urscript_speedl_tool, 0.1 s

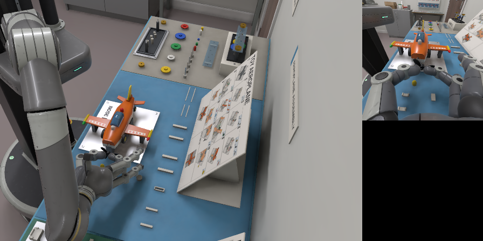R -163 825 584, 18 31 93, 98 0 -18, 6, tips 0 -17 159, 30 94 176, 0 12 160, -30 98 176. Base. Camera 887, 5 75 66, 100 -7 0

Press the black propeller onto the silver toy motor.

speedl(in_tool([-0.001, -0.034, 0.038, 0.00, 0.00, 0.00]), a=5)
rq_move(255)
set_thumb([0.000, 0.000, 0.000])
set_index([0.000, 0.000, 0.000])
set_middle([0.000, 0.000, 0.000])
set_ring([0.000, 0.000, 0.000])
set_base([0.000, 0.000, 0.00])
